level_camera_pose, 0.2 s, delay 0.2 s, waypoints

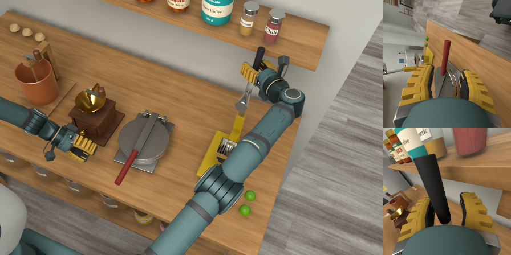R 247 840 815, -39 21 90, 92 15 37, 47. L -282 1081 624, 80 55 -24, -55 83 6, 48. Camera 1230, 5 82 57, 100 -6 0
R562710454461521590592515537047 L430770406580555476445583506048

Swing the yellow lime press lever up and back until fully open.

R568707441461521590592515537046 L430770406580555476445583506047
